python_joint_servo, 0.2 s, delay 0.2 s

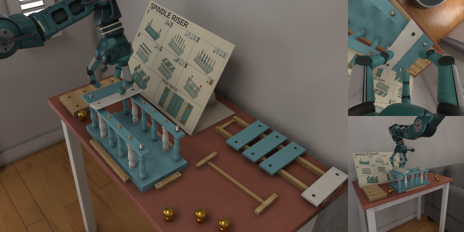R joints -28 40 62 -29 -98 -101, 541 213 179, -12 15 -98, -54 82 19, 64, tips 0 -40 152, 35 20 153, -36 21 153. Torso joints 768. Base. Camera 479 -691 763, 20 76 -62, 97 -25 1
arm.servo_j([-0.483, 0.691, 1.077, -0.507, -1.708, -1.763])
arm.gripper.move(0.064)
arm.move_thumb(0.000, -0.040, 0.152)
arm.move_index(0.035, 0.020, 0.153)
arm.move_middle(-0.036, 0.021, 0.153)
torso.move(0.768)
base.move(0.000, 0.000, 0.000)

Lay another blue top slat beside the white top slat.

arm.servo_j([-0.510, 0.685, 1.133, -0.526, -1.687, -1.891])
arm.move_thumb(0.000, -0.040, 0.153)
arm.move_middle(-0.035, 0.020, 0.153)
